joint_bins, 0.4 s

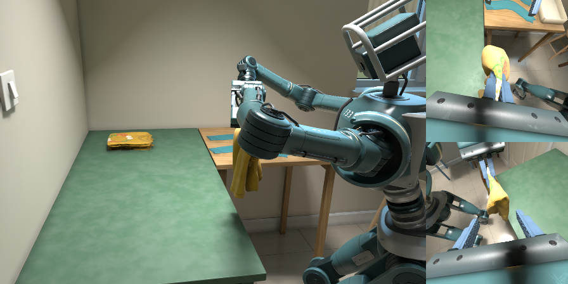R joints 85 28 -57 77 122 -95 -56, 474 -47 312, -30 67 -67, 91 41 0, 77. L joints 116 55 -100 124 107 -51 2, 413 80 268, 27 -59 -76, -91 -41 0, 7. Torso joints 315. Base. Camera 13 1096 616, 43 -84 -33, -88 -47 3

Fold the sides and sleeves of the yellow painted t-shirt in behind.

137 105 124 104 126 113 113 183 125 126 127 126 138 129 108 12 128 128 128 128
